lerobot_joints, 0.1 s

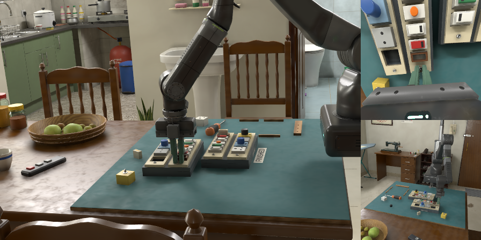R joints -17 60 82 0 37 108, 584 93 61, 0 0 -100, -100 2 0, 7. Torso joints 526. Base. Camera 270 1503 573, 20 -94 -26, -98 -19 -7
{"j1.pos": -17.1, "j2.pos": 60.3, "j3.pos": 82.4, "j4.pos": 0.0, "j5.pos": 37.4, "j6.pos": 108.3, "grip.pos": 7, "t1.pos": 525.7, "forward.pos": 0.0, "left.pos": 0.0, "turn_left.pos": 0.0}

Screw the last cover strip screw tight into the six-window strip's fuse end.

{"j1.pos": -17.0, "j2.pos": 60.3, "j3.pos": 82.2, "j4.pos": 0.2, "j5.pos": 37.6, "j6.pos": 135.6, "grip.pos": 0, "t1.pos": 525.7, "forward.pos": -0.2, "left.pos": 0.1, "turn_left.pos": 0.0}
